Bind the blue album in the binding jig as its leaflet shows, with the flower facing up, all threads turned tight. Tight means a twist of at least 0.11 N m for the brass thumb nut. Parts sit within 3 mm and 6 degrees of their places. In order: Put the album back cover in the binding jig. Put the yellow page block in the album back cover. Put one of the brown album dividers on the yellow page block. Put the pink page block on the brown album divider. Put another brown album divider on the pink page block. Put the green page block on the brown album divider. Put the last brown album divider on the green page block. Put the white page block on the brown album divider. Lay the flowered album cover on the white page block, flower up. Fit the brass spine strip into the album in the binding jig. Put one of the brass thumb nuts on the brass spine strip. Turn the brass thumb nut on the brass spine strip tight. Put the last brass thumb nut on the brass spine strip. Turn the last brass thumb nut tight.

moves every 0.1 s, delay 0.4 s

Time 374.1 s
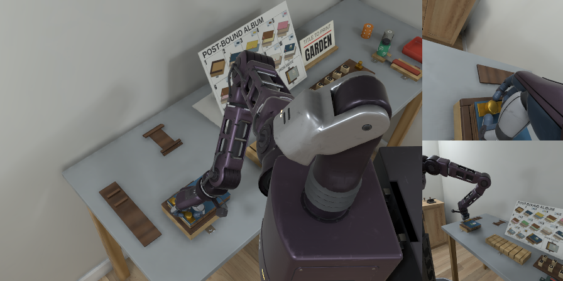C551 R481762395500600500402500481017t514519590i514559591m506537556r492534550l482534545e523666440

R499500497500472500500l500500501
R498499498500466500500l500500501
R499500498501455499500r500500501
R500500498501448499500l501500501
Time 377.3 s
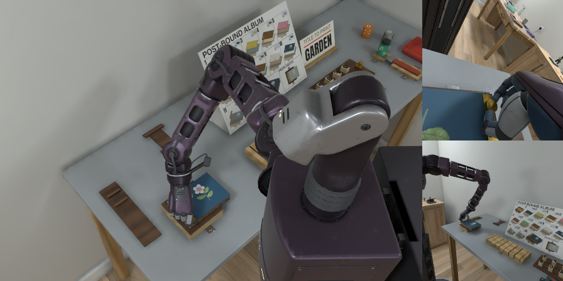C551 R481762395500600500489500401006t514525590i515552592m506536554r492533550l482533545e514663439

R501499498501548500500
R501499498500555501500
R501499498499557501500m500501500r499501499
R501499498500553500500
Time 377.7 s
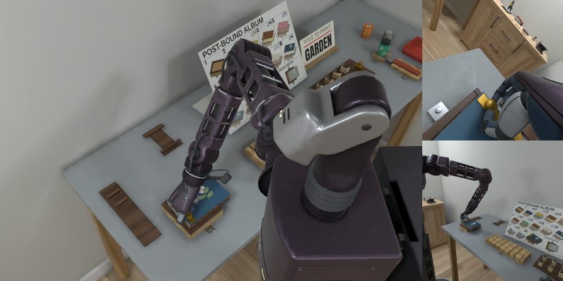C551 R481762395500600500432500426007t514525590i515552592m506537553r492534548l482535543e522663440

R501499497500547500500
R501499497500534500500t501503499i501496498
R500500497500517500500t500501500i500499500m500499500r501500500
R499500497501499500500t500498500i500502500
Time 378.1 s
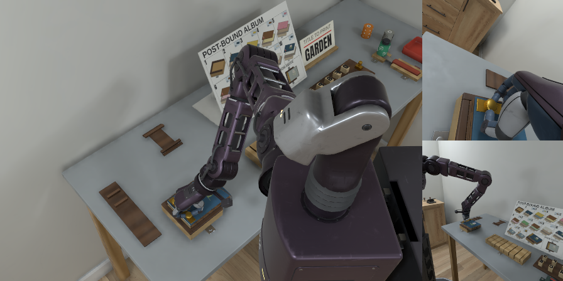C551 R482762396500600499400500495007t514525590i515552592m506538553r492535547l482535543e523670439

R499499498501483500500t499495501i499504500
R499499498500470500500t500494501i499507500m500500502r500499501l500500501
R499499499500459500500t500494500m500500505r499499503l500499503
R499499499500453500500t501499499r500498504
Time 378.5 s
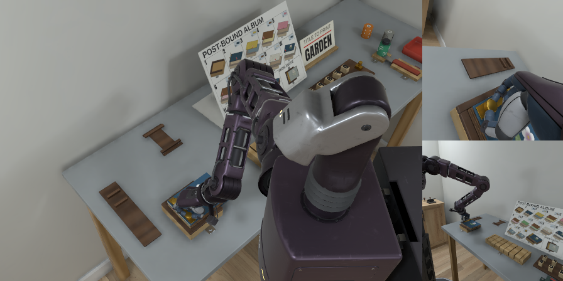C551 R482762395500600499406500533008t514525590i515552592m506538553r492535547l482535543e522675437

R500499499500450500500i500501499m500500505r500499505l500498504
R500499499500454500500m500500505l500500503
R499499498500465500500r500500503
R499499498499473500500l500500501
